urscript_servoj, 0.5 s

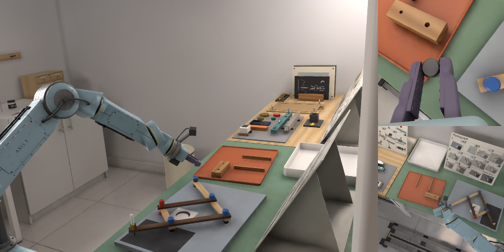R joints -81 49 -15 81 117 -19 101, 354 676 76, 58 52 -62, 66 -75 -1, 20. Torso joints 416. Base. Camera 888 -374 559, -45 85 -28, 89 45 -7
servoj([-1.4169, 0.8548, -0.2603, 1.4135, 2.0363, -0.3268, 1.7573])
rq_move(185)
set_torso([0.416])
set_base([0.000, 0.000, 0.0000])

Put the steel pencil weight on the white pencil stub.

servoj([-1.6558, 0.8371, -0.7251, 1.6474, 1.9464, 0.1766, 1.6731])
rq_move(219)
